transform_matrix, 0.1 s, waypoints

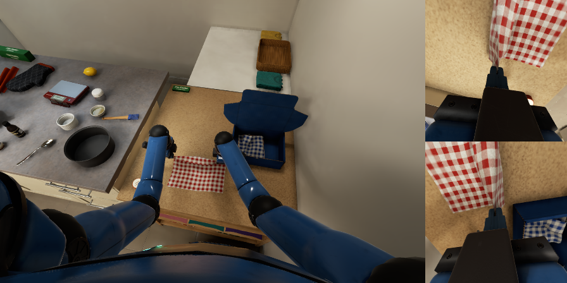R 551 13 100, 10 0 -99, 99 0 10, 2. L 552 281 101, 11 0 -99, -99 1 -11, 2. Base. Head 7 56. Camera 101 8 945, 55 7 -83, 12 -99 0
right matrix: 0.003 0.995 0.103 0.551 1.000 -0.003 -0.002 0.013 -0.002 0.103 -0.995 0.100; gripper: 0.002
left matrix: -0.005 -0.994 0.105 0.552 -1.000 0.005 0.002 0.281 -0.003 -0.105 -0.994 0.101; gripper: 0.002
base: 0.000 0.000 0.000
head: 0.120 0.979

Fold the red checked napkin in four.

right matrix: 0.011 1.000 0.029 0.525 1.000 -0.011 -0.008 0.013 -0.007 0.029 -1.000 0.096; gripper: 0.005
left matrix: -0.005 -1.000 0.025 0.528 -1.000 0.005 0.001 0.281 -0.001 -0.025 -1.000 0.097; gripper: 0.000
head: 0.124 0.976
